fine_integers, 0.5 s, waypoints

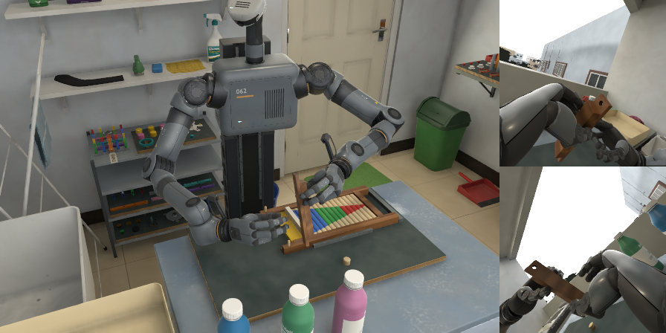R 613 -75 1044, -2 100 7, 94 0 33, 48, tips 17 15 124, 26 79 125, 6 79 124, -13 40 66. L 600 -7 1100, 13 -91 -40, -94 2 -35, 27, tips 16 -26 123, 26 -69 124, 6 -70 125, -14 -43 56. Base. Camera 1466 -337 1748, -84 18 -52, 23 97 -2
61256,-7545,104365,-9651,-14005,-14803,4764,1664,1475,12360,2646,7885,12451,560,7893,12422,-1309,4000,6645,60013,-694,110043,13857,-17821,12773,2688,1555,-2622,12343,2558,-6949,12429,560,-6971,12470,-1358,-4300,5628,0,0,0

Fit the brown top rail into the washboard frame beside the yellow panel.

61583,-2188,105481,-9907,-13653,-15075,4756,1733,1483,12279,2603,7831,12452,560,7896,12418,-1319,4030,6601,59999,-706,110064,13857,-17831,12773,1204,1846,-4221,11943,2464,-6111,12232,560,-6132,12224,-1350,-4312,5632,2,0,-4
